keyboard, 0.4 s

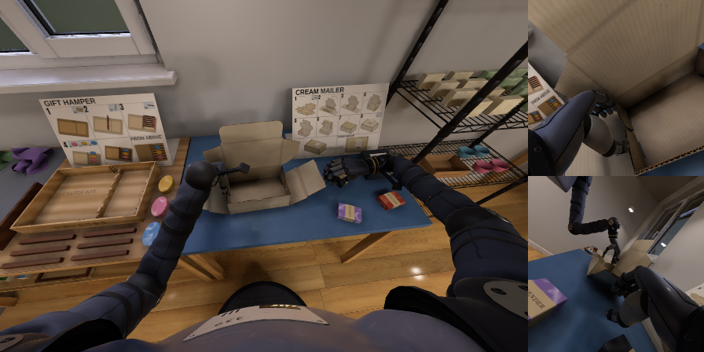R 260 552 407, -64 76 -4, -76 -64 -4, 31, tips 15 24 125, 21 70 125, 4 69 126, -12 71 122, -28 73 109. L -141 525 373, 7 100 2, 20 1 -98, 60, tips 15 -9 124, 21 -84 125, 4 -85 126, -12 -85 121, -27 -87 110. Base. Head -5 52. Camera 610, 0 79 62, 100 0 0

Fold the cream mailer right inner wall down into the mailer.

R> a5 r1 s1 L> z6
